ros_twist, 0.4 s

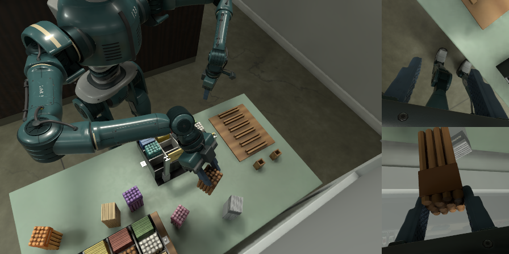R 624 -180 312, 62 0 -79, -2 100 -1, 42. L 373 245 121, -1 0 -100, 21 -98 0, 60. Base. Camera 668 -464 957, -24 49 -83, 81 58 10

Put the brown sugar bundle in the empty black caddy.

right_twist: {linear: {x: -0.130, y: 0.109, z: 0.048}, angular: {x: 0.01, y: -0.01, z: 0.71}}
right_gripper: {position: 0.037}
left_twist: {linear: {x: 0.000, y: 0.000, z: 0.000}, angular: {x: 0.00, y: 0.00, z: 0.00}}
left_gripper: {position: 0.060}
cmd_vel: {linear: {x: 0.000, y: 0.000}, angular: {z: 0.000}}
